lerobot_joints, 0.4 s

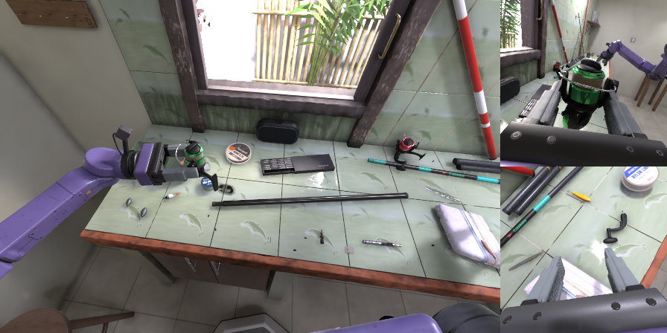R joints 138 141 67 110 7 92 4, 258 -753 147, 26 -60 -76, -90 -44 3, 60. L joints 52 54 120 99 141 64 -105, 492 69 254, -7 -100 0, -100 7 1, 62. Torso joints 706. Base. Head -9 50. Camera 126 -12 657, 63 -10 -77, -15 -99 0
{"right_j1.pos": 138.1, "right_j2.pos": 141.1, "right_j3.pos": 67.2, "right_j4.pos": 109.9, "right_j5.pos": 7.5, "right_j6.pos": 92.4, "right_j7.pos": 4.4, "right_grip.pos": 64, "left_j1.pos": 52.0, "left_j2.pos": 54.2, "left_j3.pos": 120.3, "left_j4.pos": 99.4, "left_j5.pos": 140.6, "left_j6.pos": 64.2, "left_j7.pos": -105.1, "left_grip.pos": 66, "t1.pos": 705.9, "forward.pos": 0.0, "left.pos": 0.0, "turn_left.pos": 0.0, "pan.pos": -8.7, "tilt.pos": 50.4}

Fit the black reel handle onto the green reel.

{"right_j1.pos": 142.1, "right_j2.pos": 141.2, "right_j3.pos": 66.3, "right_j4.pos": 90.9, "right_j5.pos": 15.2, "right_j6.pos": 69.2, "right_j7.pos": 3.5, "right_grip.pos": 64, "left_j1.pos": 52.0, "left_j2.pos": 54.2, "left_j3.pos": 120.3, "left_j4.pos": 99.4, "left_j5.pos": 140.7, "left_j6.pos": 64.2, "left_j7.pos": -105.2, "left_grip.pos": 55, "t1.pos": 706.2, "forward.pos": 0.0, "left.pos": 0.0, "turn_left.pos": 0.0, "pan.pos": -8.6, "tilt.pos": 50.4}
